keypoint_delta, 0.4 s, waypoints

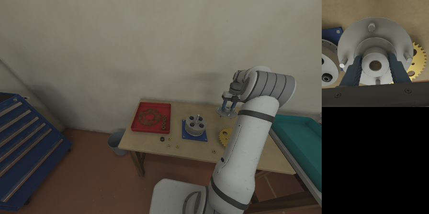R 462 509 547, -2 99 -14, 98 -1 -20, 44. Base. Head 10 42. Camera 703, 0 67 74, 100 0 0

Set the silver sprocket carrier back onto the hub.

R361436460513502518494503525 E499500
